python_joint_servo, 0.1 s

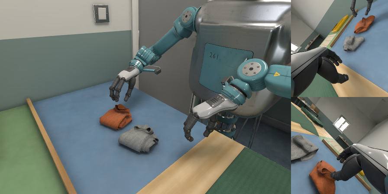R joints 25 45 -33 127 14 -55 38, 514 -181 900, 40 13 -91, 86 28 42, 44, tips 15 17 125, 21 76 126, 4 77 126. L joints 79 51 -96 138 25 -73 78, 414 124 882, 8 -4 -100, -94 33 -9, 44, tips 15 -17 125, 21 -76 125, 4 -76 125. Torso joints 279. Base. Camera 775 344 1216, -52 -71 -47, -81 58 2
right.servo_j([0.434, 0.790, -0.578, 2.211, 0.247, -0.956, 0.671])
right.gripper.move(0.044)
right.move_thumb(0.015, 0.017, 0.125)
right.move_index(0.021, 0.076, 0.126)
right.move_middle(0.004, 0.077, 0.126)
left.servo_j([1.371, 0.884, -1.672, 2.405, 0.429, -1.267, 1.357])
left.gripper.move(0.044)
left.move_thumb(0.015, -0.017, 0.125)
left.move_index(0.021, -0.076, 0.125)
left.move_middle(0.004, -0.076, 0.125)
torso.move(0.279)
base.move(0.000, 0.000, 0.000)

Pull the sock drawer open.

right.servo_j([0.451, 0.795, -0.572, 2.227, 0.269, -0.980, 0.669])
right.move_thumb(0.015, 0.018, 0.124)
right.move_middle(0.004, 0.076, 0.126)
left.move_thumb(0.015, -0.018, 0.125)
left.move_middle(0.004, -0.077, 0.125)
